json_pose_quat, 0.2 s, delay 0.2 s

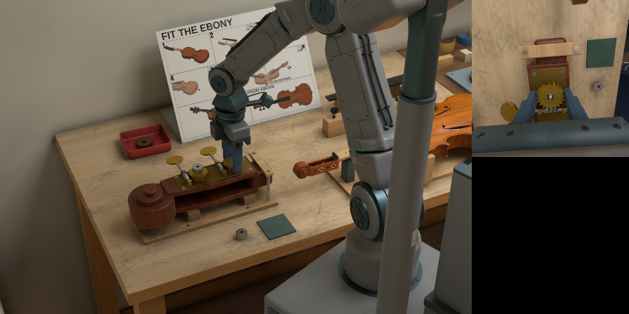R 502 -7 121, 1 -1 -100, -95 31 -1, 45. Base. Camera -615 970 1173, 61 -54 -57, -68 -74 -3
{"arm": {"position": [0.502, -0.007, 0.121], "rotation": [0.000, -0.585, 0.811, -0.006], "gripper": 0.045}, "base": [0.000, 0.000, 0.000]}

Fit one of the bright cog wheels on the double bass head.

{"arm": {"position": [0.502, -0.007, 0.118], "rotation": [0.000, -0.583, 0.812, -0.006], "gripper": 0.035}}
